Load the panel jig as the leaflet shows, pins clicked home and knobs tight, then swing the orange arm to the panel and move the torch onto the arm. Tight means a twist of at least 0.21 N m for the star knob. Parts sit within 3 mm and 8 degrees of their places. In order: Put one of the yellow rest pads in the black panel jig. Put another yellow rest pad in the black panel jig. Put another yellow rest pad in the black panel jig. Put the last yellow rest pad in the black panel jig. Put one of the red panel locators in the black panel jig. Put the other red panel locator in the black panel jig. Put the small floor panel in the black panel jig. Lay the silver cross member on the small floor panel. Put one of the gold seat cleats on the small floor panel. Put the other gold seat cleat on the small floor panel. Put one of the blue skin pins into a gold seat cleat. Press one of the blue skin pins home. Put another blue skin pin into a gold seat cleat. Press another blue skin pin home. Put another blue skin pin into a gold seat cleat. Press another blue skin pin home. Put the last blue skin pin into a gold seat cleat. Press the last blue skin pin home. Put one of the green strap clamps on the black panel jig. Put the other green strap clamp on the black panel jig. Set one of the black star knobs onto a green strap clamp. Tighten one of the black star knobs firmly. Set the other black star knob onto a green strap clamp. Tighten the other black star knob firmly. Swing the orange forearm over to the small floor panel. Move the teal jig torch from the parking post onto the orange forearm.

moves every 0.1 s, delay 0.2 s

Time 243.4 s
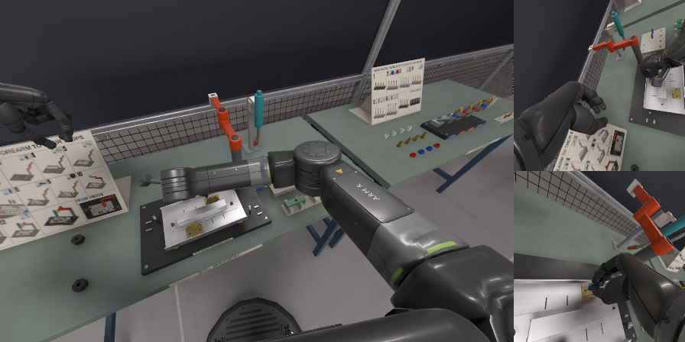C547 R454625346501600508511492599003t514538624i524554625m506557625r490543556l478542551e531570320 L392558331500600500455500411013t515467625i524440626m506439625r490460566l478461560e365559253 E491547

hold
hold
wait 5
R500500498503500498500e494504497
R498501496506500496500e489509494
R497502494506500496500e488511493
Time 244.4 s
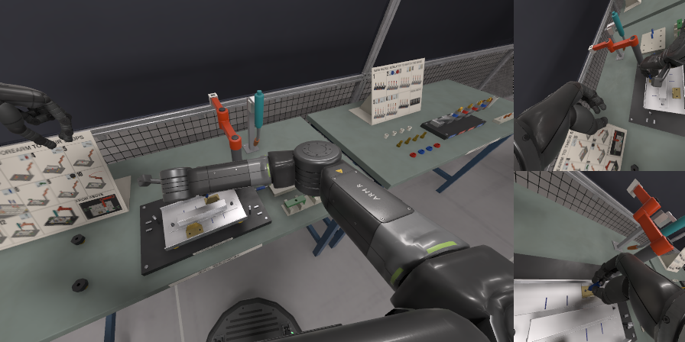C547 R454625346501600509511491599003t514538624i523555625m506557625r490543556l478542551e531570320 L392558331500600500455500411013t515467625i524440626m506439625r490460566l478461560e365559253 E491547

R499503496
R500503498m500494497
R502504500
R502504500
R502504500e499507497
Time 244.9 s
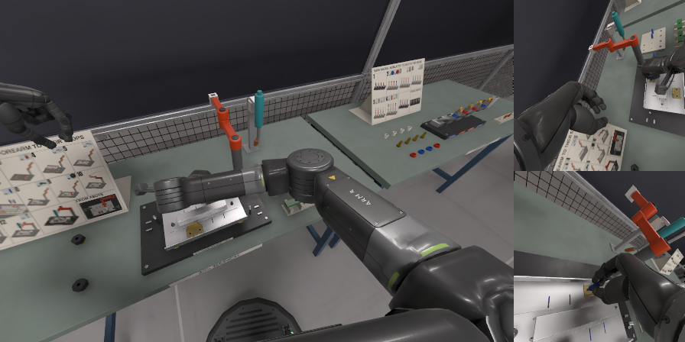C547 R453626345505599515511485598003t514538624i523555625m506557625r490543556l478542551e528573318 L392558331500600500455500410013t515467625i524440626m506439625r490460566l478461560e365559253 E491547

R501504499e499510496
R501504499e499510496
R501504499e499509496
R501503499
R501503499
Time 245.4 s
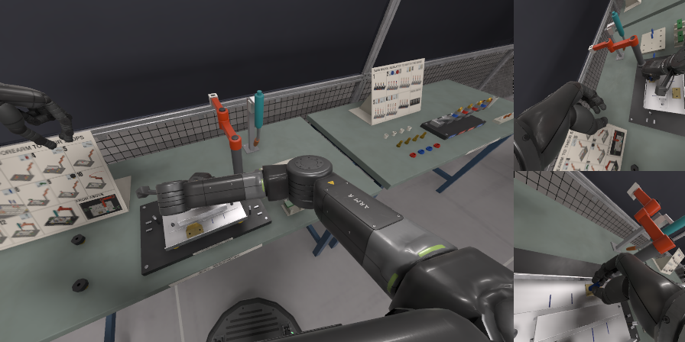C547 R453629345505599515511485598003t514537624i523555625m506557625r490543556l478542551e528577317 L392559331500600500455500411013t515467625i524440626m506439625r490460566l478461560e365559253 E491547

hold
R501499499t500509497i500498499m500493497
Rt500510497
hold
hold
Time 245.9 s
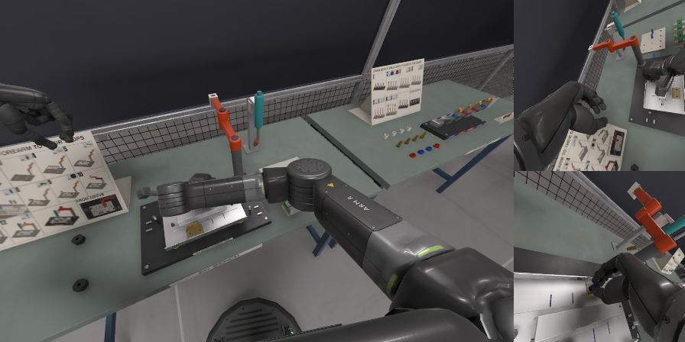C547 R453630345505599515511485598003t515538624i524555625m507557625r490543556l478542551e528579316 L392559331500600500455500410013t515467625i524440626m506439625r490460566l478461560e365559253 E491547

hold
hold
Rt500507498m499495498
Rt500502499i500499500m500498499
Rt500499500i500501500m500501500
Rt500499500i500502500m500501500
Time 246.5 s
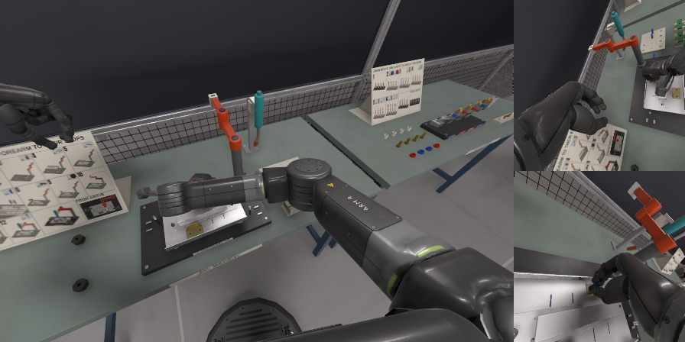C547 R453630345505599515511485598003t515538624i524555625m507557625r490543556l478542551e528579316 L392559331500600500455500411013t515467625i524440626m506439625r490460566l478461560e365559253 E491547

R502499499t500498500i500503500m500502500
Rt500497500i500503500m500503500
Rt500493500i500506500m500507500r500499502l500500501
Ri500506500m500505500r500498504
Rt500496500r500499503l501498505
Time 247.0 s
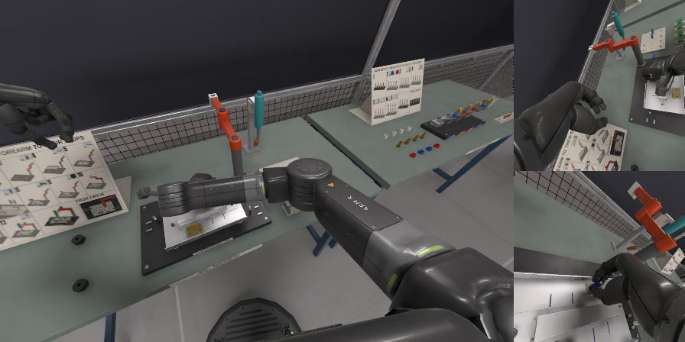C547 R453630345505599515511485598009t515535624i524558625m507560625r490543556l478542551e528579316 L392559331500600500455500411013t515467625i524440626m506439625r490460566l478461560e365559253 E491547

Rr500499506l501499503
R501498500l501497504
R501493500i500501500r500499505l501498503
R501488499r500500502
R501481499r500500502l500500502
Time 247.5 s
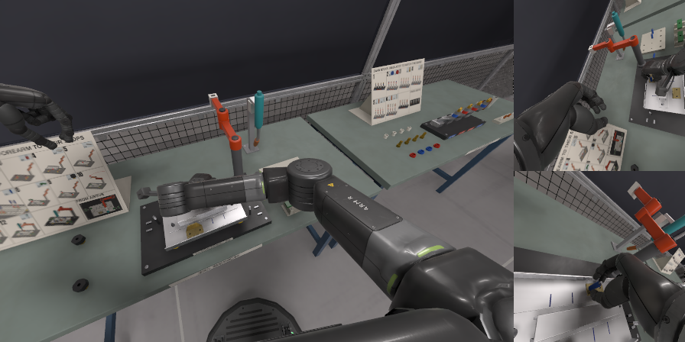C547 R453630345505599515511485598020t515529624i524563625m507565625r490541563l478540556e528579316 L392559331500600500455500411013t515467625i524440626m506439625r490460566l478461560e365559253 E491547

R502479501
R504485510l500501501
R505493516
R504498512
hold
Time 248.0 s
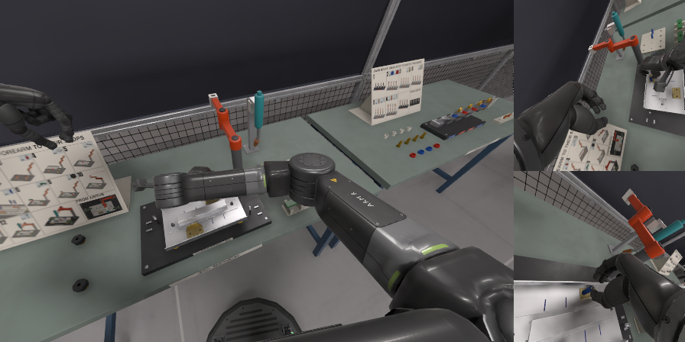C547 R454623347505599515511485598020t515529624i524564625m507565625r490540566l478538559e529575318 L392559331500600500455500411013t515467625i524440626m506439625r490460566l478461560e365559253 E491547

hold
R501499499
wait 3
R501501498
R501503497
R501504497
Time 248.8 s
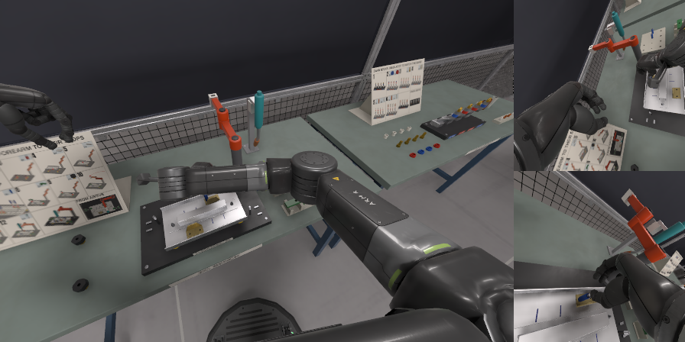C547 R454622350505599515511485598020t515529624i524564625m507565625r490540566l478539559e529575318 L392559331500600500455500411013t515467625i524440626m506439625r490460566l478461560e365559253 E491547

R501505498
R501506499
R501508499
R502510499t501498501
R502510499t502495501
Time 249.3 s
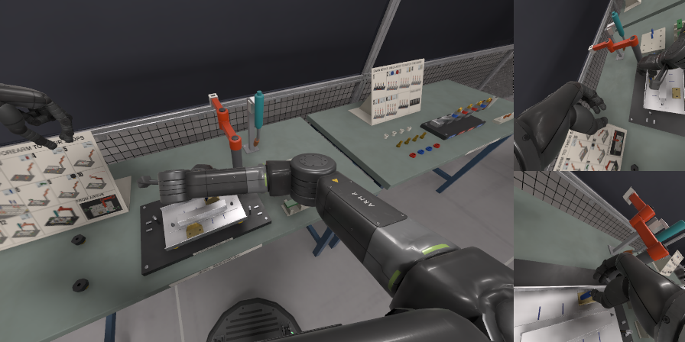C547 R454624349505599515511485598018t514531624i524564625m507565625r490540566l478539559e529576318 L392559331500600500455500411013t515467625i524440626m506439625r490460566l478461560e365559253 E491547

R502510499t502492502
Rt502490503
Rt502488504
Rt503487504
R503505501t503486504
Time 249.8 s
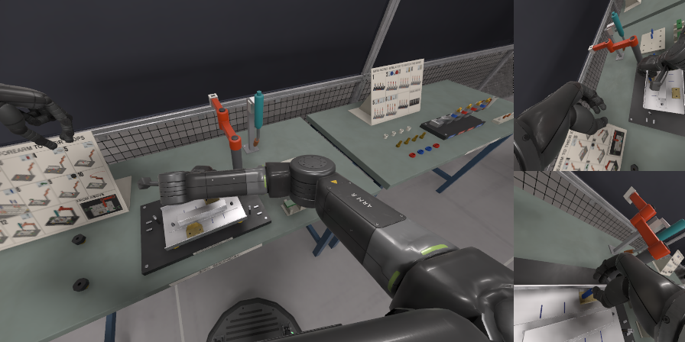C547 R454625349504599515511485598013t514536622i524564625m507565625r490540566l478539559e529577318 L392559331500600500455500411013t515467625i524440626m506439625r490460566l478461560e365559254 E491547

R503501502t503486503e499496501
R502496502t503486503
R502492501
R501493499
R502495499501500500500t499504499
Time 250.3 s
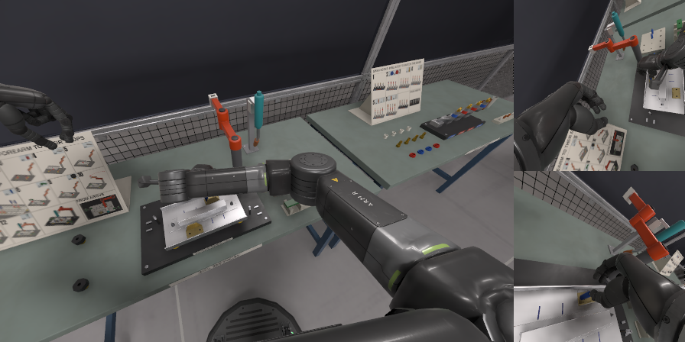C547 R454624350505599515511485598022t515527625i524564625m507565625r490540566l478539559e529575318 L392559331500600500455500410013t515467625i524440626m506439625r490460566l478461560e365559253 E491547

Rt498508498
Rt498508498
Rt499505499
R501494500
R501484499
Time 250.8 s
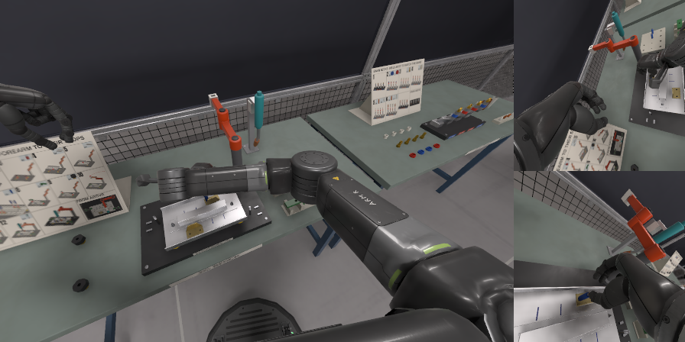C547 R455623350505599515511484598023t515527625i524564625m507565625r490540566l478539559e529575318 L392559331500600500455500410013t515467625i524440626m506439625r490460566l478461560e365559253 E491547

R508477499t500499500i500501500m500501500
R522477501500499500500t500499500
R538486503499497501500e538493511
R549498505499496501500e551498510
R555506507499496501500e557502506
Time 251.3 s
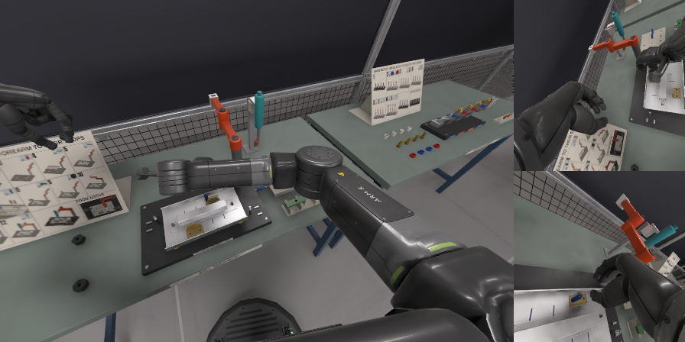C547 R458616350505599515510484598022t515528624i524565625m507565625r490540566l478539559e534572320 L392559331500600500455500411013t515467625i524440626m506439625r490460566l478461560e365559253 E491547

R555509510499496500500e558503501
R553508514499496500500e556500497
R551509518498496500500e555499494
R550509522498495501500e552497491
R549508526499495501500
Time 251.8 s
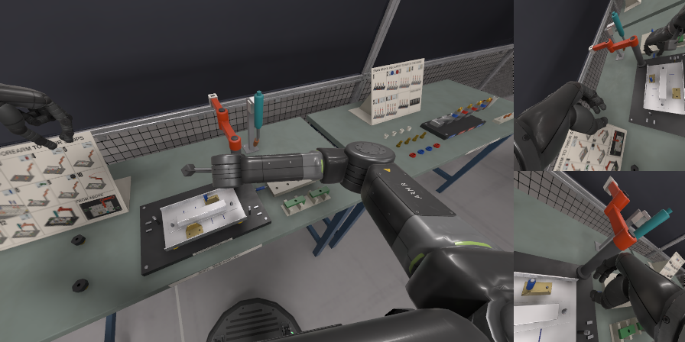C547 R483618354503599514503486599022t515528624i524565625m507566625r490540566l478539559e561572322 L392559331500600500455500411013t515467625i524440626m506439625r490460566l478461560e365559253 E491547

R548507529499496501500
R548507530499496501500
R547505530499496501500e535492486
R548504530499495500500
R547503530499495500500
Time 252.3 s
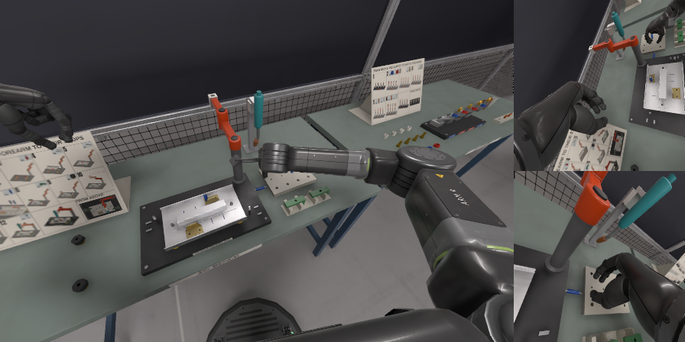C547 R508622368501599511495489599022t515528624i524565625m507566625r490540566l478539559e585570316 L392559331500600500455500411013t515467625i524440626m506439625r490460566l478461560e365559253 E491547

R544503529499496501500
R540503526499497501500
R534503522500497501500
R525506515500497500500e508496495
R515511508
